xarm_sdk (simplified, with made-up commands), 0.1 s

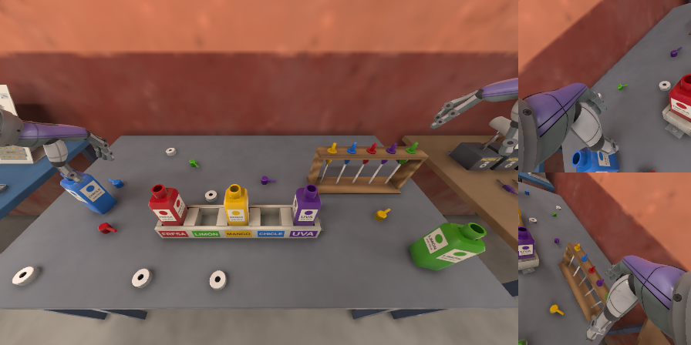R 489 -443 288, 0 0 -100, 87 50 0, 96, tips 15 -12 123, 21 106 124, 4 106 125, -13 107 122. L 488 409 201, 0 -1 -100, -96 27 0, 64, tips 15 -7 125, 21 -86 126, 4 -86 126, -13 -87 122. Base. Head 0 45. Camera 176 0 490, 71 0 -71, 0 -100 0
right.set_servo_cartesian([489.4, -442.5, 288.3, -179.9, 0.0, 119.9])
right.set_gripper_position(850)
right.move_thumb(15.0, -12.1, 123.0)
right.move_index(21.1, 105.7, 124.2)
right.move_middle(4.0, 106.4, 125.3)
right.move_ring(-12.5, 106.8, 121.6)
left.set_servo_cartesian([487.7, 408.8, 200.6, 179.9, -0.5, -105.7])
left.set_gripper_position(570)
left.move_thumb(14.9, -7.0, 124.6)
left.move_index(21.0, -86.4, 125.8)
left.move_middle(3.6, -86.3, 125.7)
left.move_ring(-12.8, -87.0, 121.9)
base.move(0.0, 0.0, 0.0)
head.move(0.0, 45.0)

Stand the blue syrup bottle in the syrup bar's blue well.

right.set_servo_cartesian([489.4, -442.4, 288.3, -179.8, 0.0, 119.9])
right.move_thumb(14.9, -12.0, 123.1)
right.move_index(21.1, 105.6, 124.2)
right.move_middle(3.9, 106.3, 125.3)
right.move_ring(-12.6, 106.7, 121.6)
left.set_servo_cartesian([495.7, 461.9, 192.6, 179.7, 0.0, -107.2])
left.set_gripper_position(575)
left.move_thumb(14.6, -6.9, 124.6)
left.move_index(21.0, -85.8, 125.7)
left.move_middle(3.7, -86.3, 125.8)
left.move_ring(-12.7, -86.5, 121.8)
base.move(-0.2, 0.0, 0.0)
